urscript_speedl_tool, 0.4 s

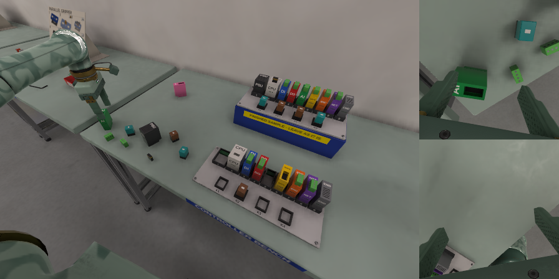R 573 230 88, 0 100 0, 40 0 -92, 110. L -390 379 514, 0 100 -2, 18 -2 -98, 77. Base. Head 22 47. Camera 481, 0 73 69, 100 0 0

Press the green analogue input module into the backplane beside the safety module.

speedl(in_tool([0.000, 0.000, 0.000, 0.00, 0.00, 0.00]), a=5) # right
rq_move(0) # right
speedl(in_tool([-0.059, -0.048, 0.022, 0.00, 0.00, -0.07]), a=5) # left
rq_move(77) # left
set_base([0.000, 0.000, 0.000])
set_head([0.00, 0.00])
